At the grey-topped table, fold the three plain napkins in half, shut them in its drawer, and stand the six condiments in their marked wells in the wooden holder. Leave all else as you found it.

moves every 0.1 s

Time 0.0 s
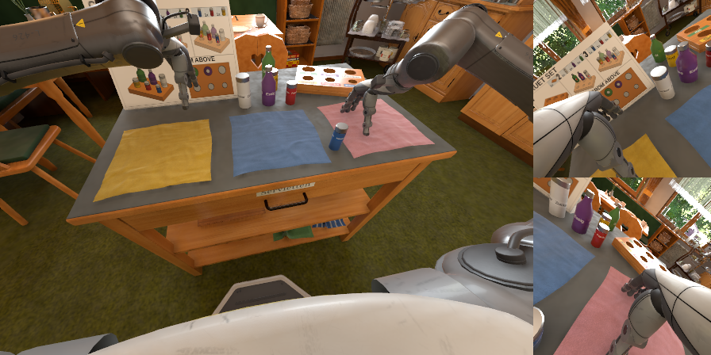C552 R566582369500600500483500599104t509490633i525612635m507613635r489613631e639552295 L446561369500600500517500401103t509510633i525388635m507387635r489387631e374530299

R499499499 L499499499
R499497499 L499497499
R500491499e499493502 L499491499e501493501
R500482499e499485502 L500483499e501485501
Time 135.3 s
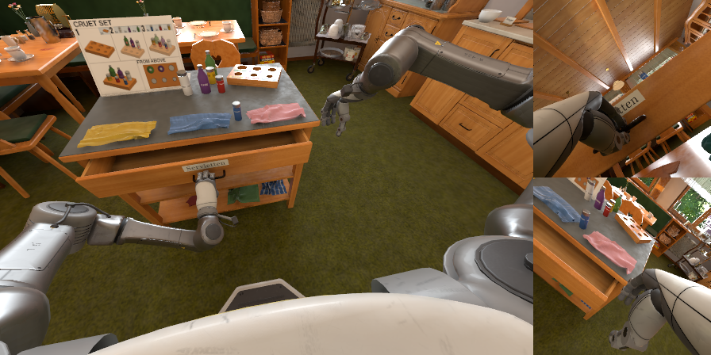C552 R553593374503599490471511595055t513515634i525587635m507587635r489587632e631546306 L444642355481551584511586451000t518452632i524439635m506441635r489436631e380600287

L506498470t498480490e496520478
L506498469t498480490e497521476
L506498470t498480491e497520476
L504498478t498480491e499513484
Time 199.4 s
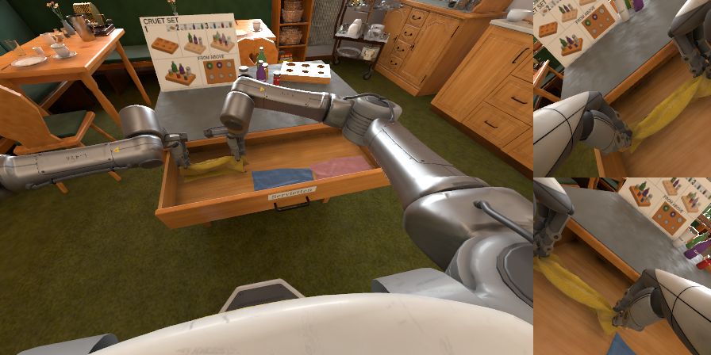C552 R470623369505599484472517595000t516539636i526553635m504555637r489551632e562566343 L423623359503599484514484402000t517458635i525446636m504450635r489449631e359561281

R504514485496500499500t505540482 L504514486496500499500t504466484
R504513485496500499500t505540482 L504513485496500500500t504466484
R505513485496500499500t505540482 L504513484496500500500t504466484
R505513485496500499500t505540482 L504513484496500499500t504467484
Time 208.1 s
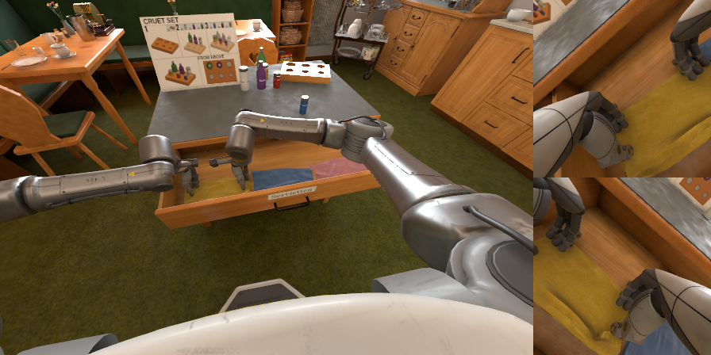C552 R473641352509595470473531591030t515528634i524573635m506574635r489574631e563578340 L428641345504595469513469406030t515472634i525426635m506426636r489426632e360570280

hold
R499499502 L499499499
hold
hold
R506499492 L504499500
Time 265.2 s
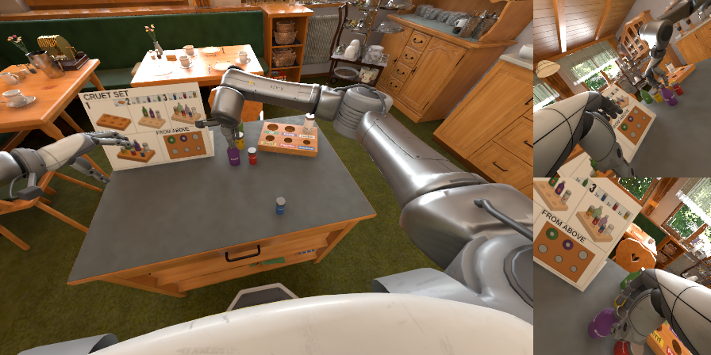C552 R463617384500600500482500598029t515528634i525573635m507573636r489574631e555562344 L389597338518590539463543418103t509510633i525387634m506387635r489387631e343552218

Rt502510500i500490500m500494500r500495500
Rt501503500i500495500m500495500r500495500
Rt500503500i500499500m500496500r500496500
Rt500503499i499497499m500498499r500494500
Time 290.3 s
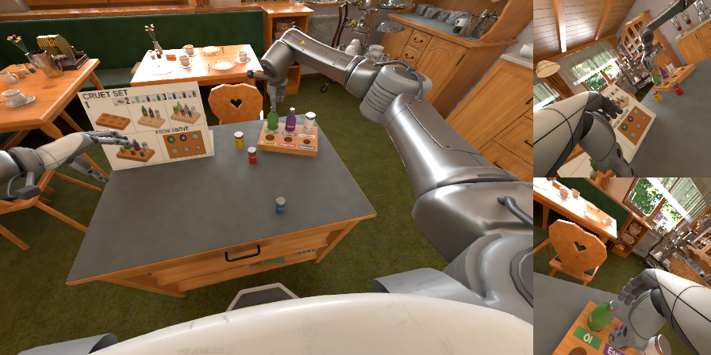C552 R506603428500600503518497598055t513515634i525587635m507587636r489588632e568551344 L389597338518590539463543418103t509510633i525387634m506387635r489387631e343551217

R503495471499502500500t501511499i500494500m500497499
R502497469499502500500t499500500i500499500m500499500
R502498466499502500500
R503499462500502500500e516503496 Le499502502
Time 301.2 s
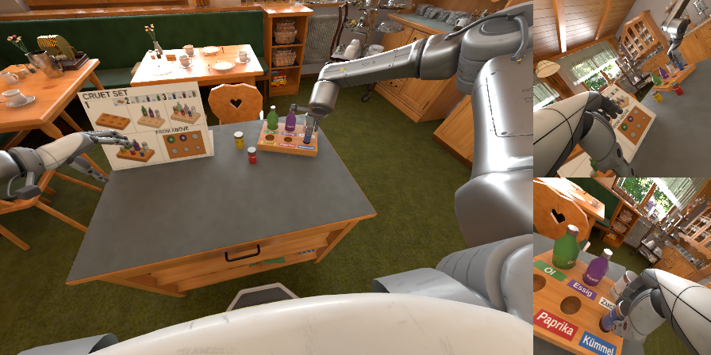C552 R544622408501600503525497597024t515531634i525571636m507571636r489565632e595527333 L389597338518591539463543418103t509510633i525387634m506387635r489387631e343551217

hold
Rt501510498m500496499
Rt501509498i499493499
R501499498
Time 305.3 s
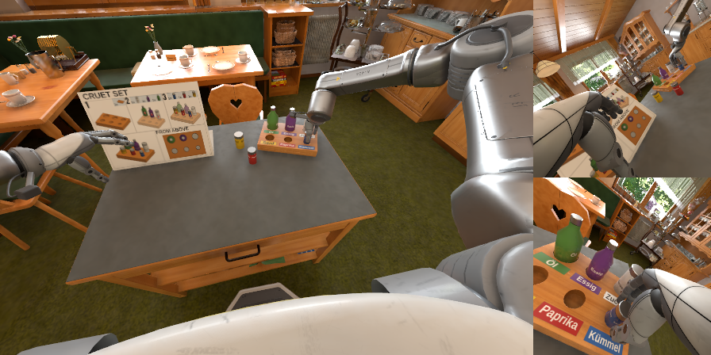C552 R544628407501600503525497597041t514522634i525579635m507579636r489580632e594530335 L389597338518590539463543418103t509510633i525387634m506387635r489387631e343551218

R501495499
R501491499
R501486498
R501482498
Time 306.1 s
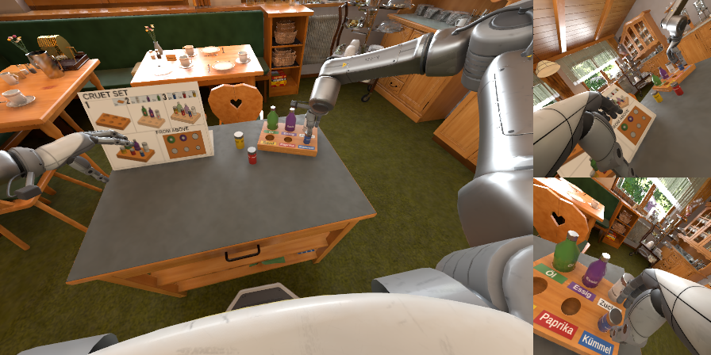C552 R544618407501600503525497597041t514522634i525579635m507579636r489580632e596525333 L389597338518590539463543418103t509510633i525387634m506387635r489387631e343552218

hold
hold
R495494494t500497500i500503500m500503500r500503500
R489489489500499500500t499494500i500507500m500506500r500506500
R484487487t499492500i500508500m500508500r500508500e492490501
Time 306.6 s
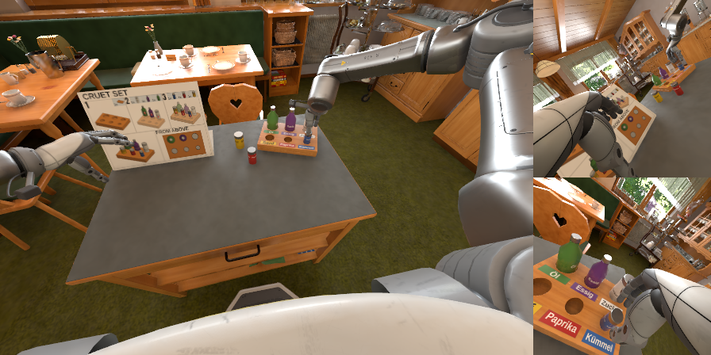C552 R541616405501600503525497597047t513519634i525582636m507582636r489583632e596524332 L389597338518591539463543418103t509510633i525387634m506387635r489387631e343551217

R481491487500498500500
R476495487
R472499486499497500500
R466500485500497500500
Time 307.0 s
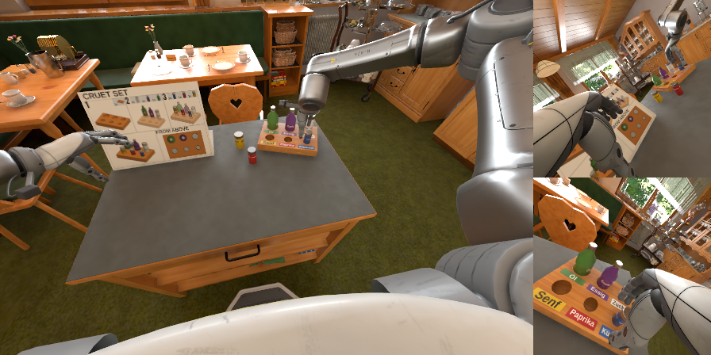C552 R532614400501600503522497598057t513514634i525587635m507588636r489588632e591521334 L389596338518591539463543418103t509510633i525387634m506387635r489387631e343551218

R461500484500496500500
R457500483500495500500
R456501483500495500500
R455502483500495500500e466500510
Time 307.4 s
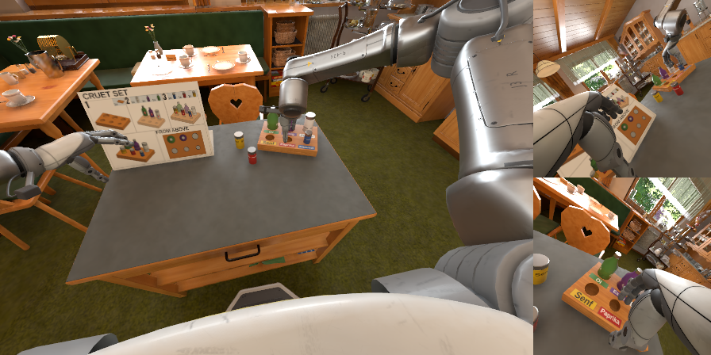C552 R514614393501600503516497599058t513514634i525587635m507588636r489588632e581521338 L389596338518591539463543418103t509510633i525387634m506387635r489387631e343551218

R456502484500495500500
R459501486500495501500
R463502488500496501500
R469503490500496500500
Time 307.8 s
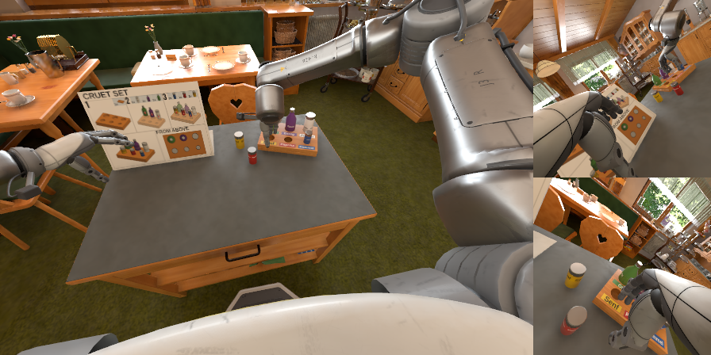C552 R497616388500600503509497600058t513514634i525587635m507588636r489588632e568522341 L389597338518590539463543418103t509510633i525387634m506387635r489387631e343551218

R475503492500497500500
R480504494500497501500
R484506495500497501500
R487509496
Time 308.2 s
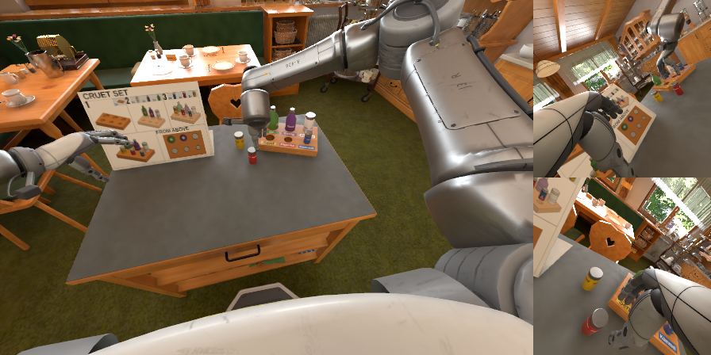C552 R488618385500600503505497600058t513514634i525587635m507588636r489588632e561524342 L389597338518590539463543418103t509510633i525387634m506387635r489387631e343551218

R489511497500498500500
R492513497
R495513497
R498513498
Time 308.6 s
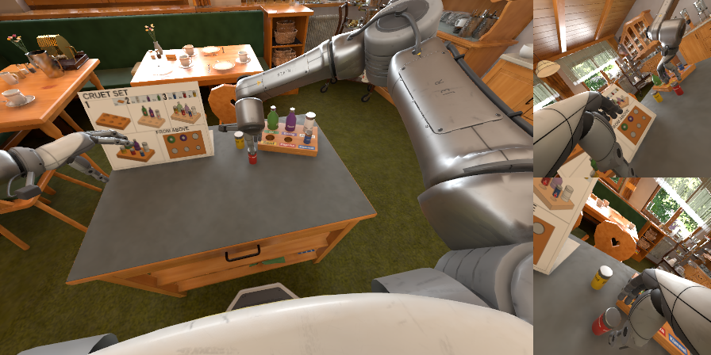C552 R484623384500600502503498600058t513514634i525587635m507588636r489588632e557528343 L389597338518590539463543418103t509510633i525387634m506387635r489387631e343551218

R500512499
R502512499
R502512499
R501513499
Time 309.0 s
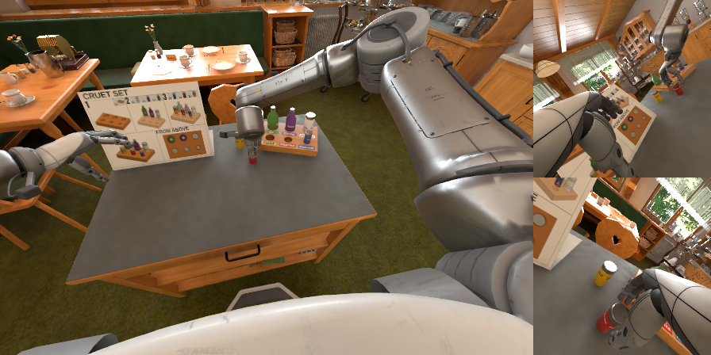C552 R483628384500600502503498600058t513514634i525587635m507588636r489588632e555531344 L389597338518590539463543418103t509510633i525387634m506387635r489387631e343551218

R501512499
R501508499
hold
hold
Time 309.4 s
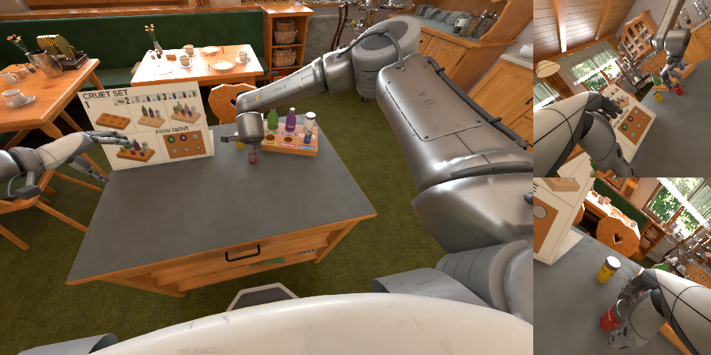C552 R483632384500600502503498600058t513514634i525587635m507588636r489588632e555534344 L389597338518590539463543418103t509510633i525387634m506387635r489387631e343551218

hold
Rt501505500i500496500m500496500r500496500
R500499499t501509500i500493500m500493500r500493500
Rt502511500i500490500m500490500r500490500
Rt502511500i500490500m500489500r500490500
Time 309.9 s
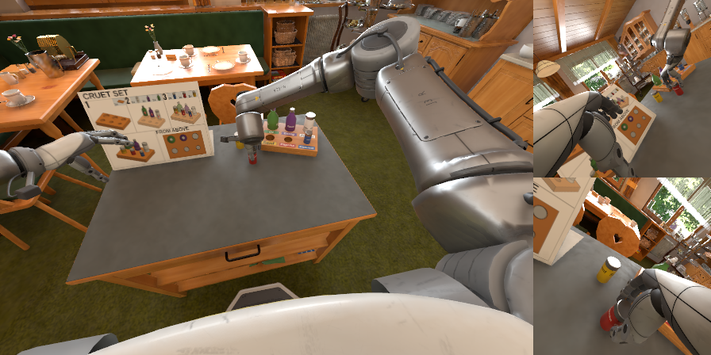C552 R483632384500600502503498600039t514523634i525578636m507579636r489580632e554534344 L389597338518590539463543418103t509510633i525387634m506387635r489387631e343551218

Rt501504500i500495500m500494500r500494500
Rt501504500i500495500m500495500r500495500
Rt500504499i499497499m500499499r500494500
Rt501513496i499492498m500497498
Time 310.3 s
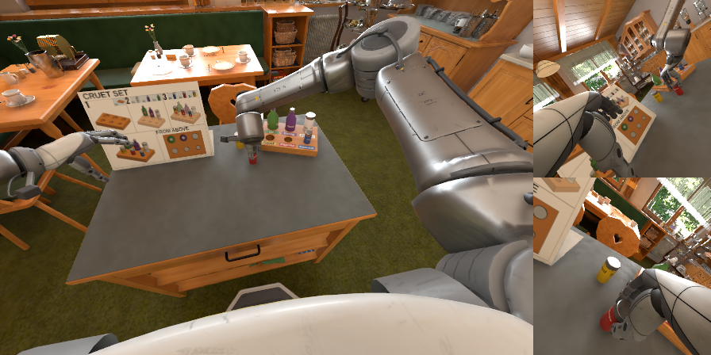C552 R483632384500600502503498600031t515527634i525574635m507574635r489572632e554534344 L389597338518590539463543418103t509510633i525387634m506387635r489387631e343551218

Rt502520494i499489497m500495498
Rt501517495i499490497
Rt501518495i499488497m500494498r500499500
Rt501517495
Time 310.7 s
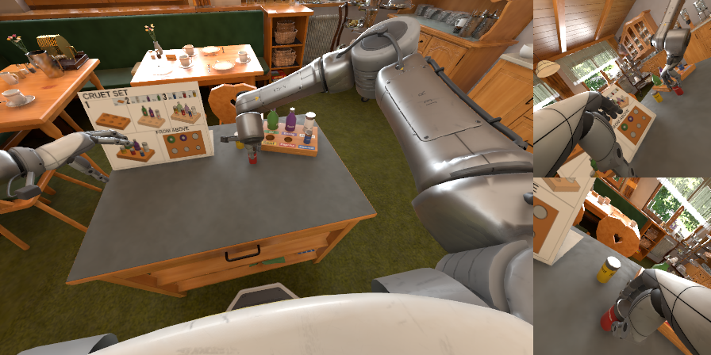C552 R483632384500600502503498600029t515529634i525574635m507574635r489569632e554534344 L389597338518590539463543418103t509510633i525387634m506387635r489387631e343551218

Rt501517495
Rt501517495
Rt501517496
Rt501516496
Rt501516496m499494499
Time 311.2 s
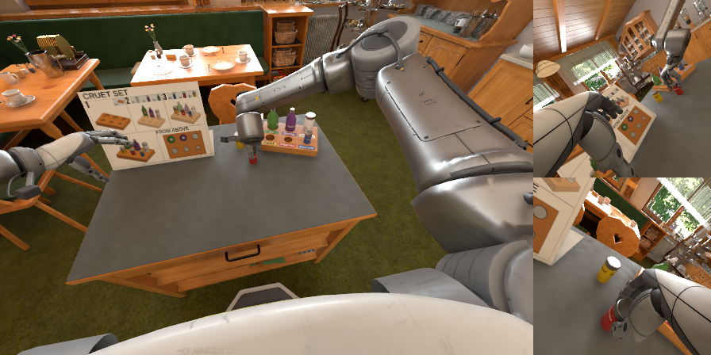C552 R483632384500600502503498600029t515529634i526574635m507574635r489569632e554534344 L389597338518590539463543418103t509510633i525387634m506387635r489387631e343551218

Rt501516496i498490498
Rt501515496m500495499
Rt500514497i499491498
Rt500512497m500496499
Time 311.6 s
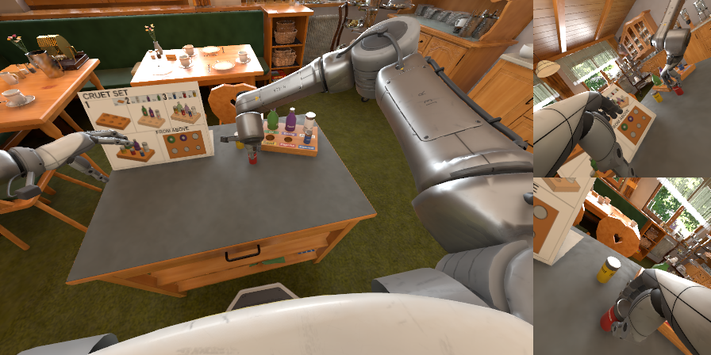C552 R483632384500600502503498600029t515528634i525574636m507574635r489569632e554534344 L389597338518590539463543418103t509510633i525387634m506387635r489387631e343551218

Rt500511498i499492498
Rt500510498i499493498m500497499
Rt500510498
Rt500510498i499494499
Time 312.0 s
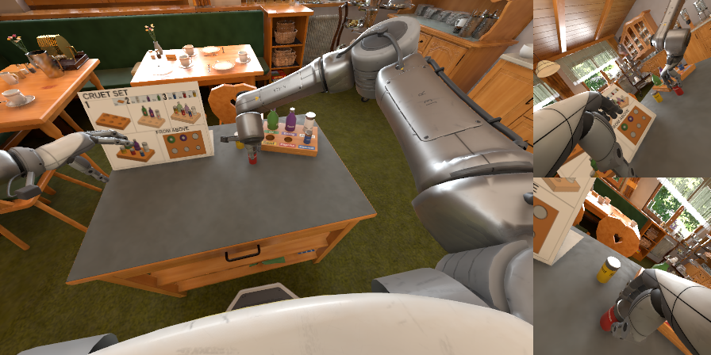C552 R483632384500600502503498600030t515528634i525574635m507574635r489569632e554534344 L389597338518590539463543418103t509510633i525387634m506387635r489387631e343551218

R501497499t500509498
R501494499t500509498
R501491499t500509498
R501490499t500508498m500498499
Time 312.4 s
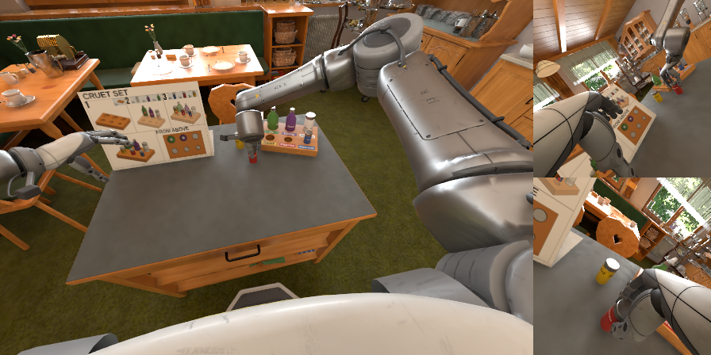C552 R483630384500600502503498600030t515528634i525574636m507574635r489569632e555533344 L389597338518590539463543418103t509510633i525387634m506387635r489387631e343551218

R502487500t500508498i500495498
R504483501t500508498
R507479502t500509498i499494499
R510477504500501500500t500513497i499492499m500496499
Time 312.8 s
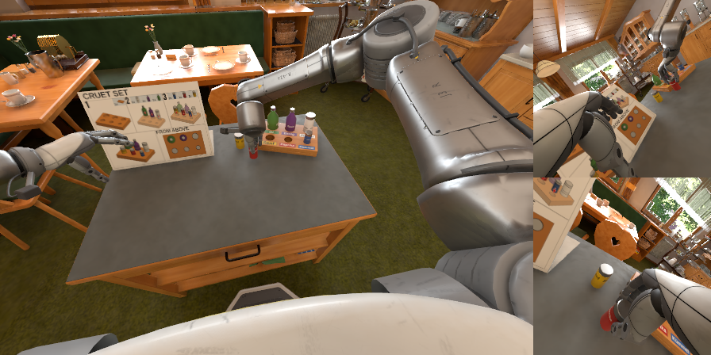C552 R485623385500600503503497600030t515528634i525574635m507574635r489569632e557529343 L389597338518590539463543418103t509510633i525387634m506387635r489387631e343551218

R513478506500502500500t500515496i499491498
R515481507500503500500t500514497
R519487509500503500500t500514497i499491498m500495499r500498500
R522492512500503500500t500513497
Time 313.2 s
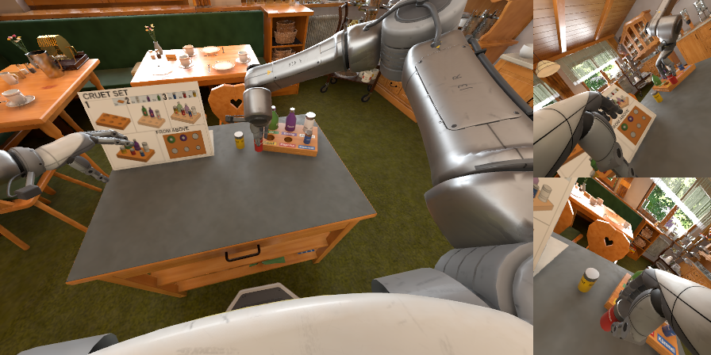C552 R491617389500600503507497600029t515528634i525574636m507574635r489568632e563524342 L389597338518590539463543418103t509510633i525387634m506387635r489387631e343551218

R527495515500503500500t500512497i499492498
R532496518500503500500t500511498m500496499
R536497520500504500500t500509498i499493498
R537498521500504500500t500509498i499494499m500497499e519501497
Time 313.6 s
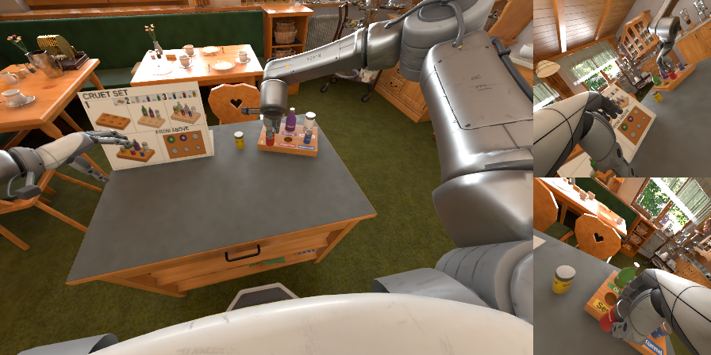C552 R504616397501600502512498599030t515527634i525573635m507573636r489567632e571524341 L389597338518590539463543418103t509510633i525387634m506387635r489387631e343551218

R535498521500504500500t500508498i499495499e516501497
R530497520501504500500t500507498
R526499516501503500500t499507499i499495499m500498499
R522500514501503500500t500508499
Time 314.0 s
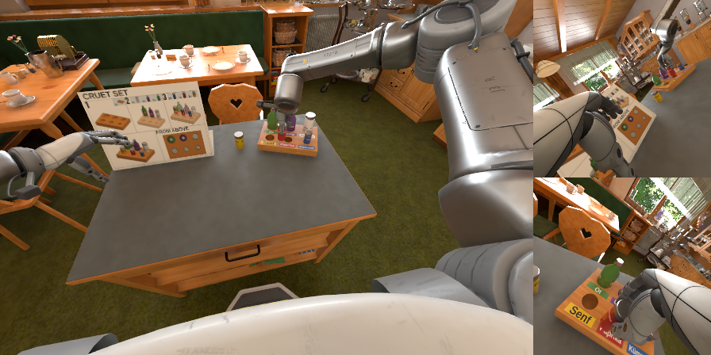C552 R515616405501600503517497599030t515527634i525573636m507573635r489567632e578524339 L389597338518590539463543418103t509510633i525387634m506387635r489387631e343551217

R519503513t500510498m500497499
R517505512500502500500t500509498
R515506510500502500500t500508499m500498500
R511506508t499507499
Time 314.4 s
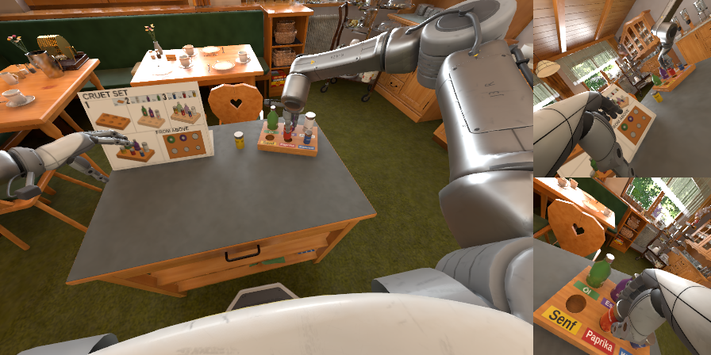C552 R521618410501600502520498598030t515527635i525574636m507574636r489567632e580527339 L389597338518591539463543418103t509510633i525387634m506387635r489387631e343551217

R507506505t499506499
R504505502t499505499i500496499
R502504500t499504499i500497499
R501504499t499503499i500498499m500499499
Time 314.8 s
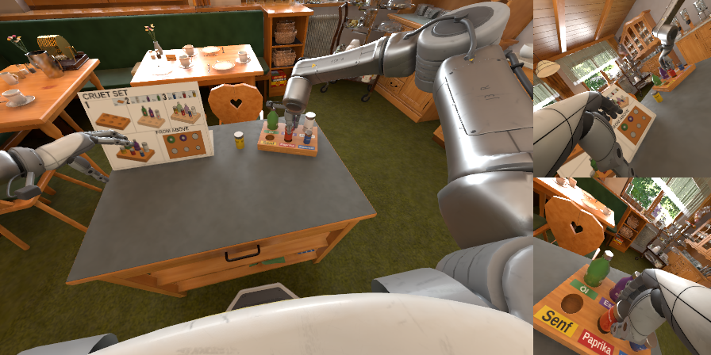C552 R523621411501600503520497598031t515527635i526574635m507573636r489567632e581529339 L389597338518590539463543418103t509510633i525387634m506387635r489387631e343551217

R501503499t500503499
Rt500503499i499498500
Rt500508499i499496500m500498500
R501499499t501512498i499493499m500497500
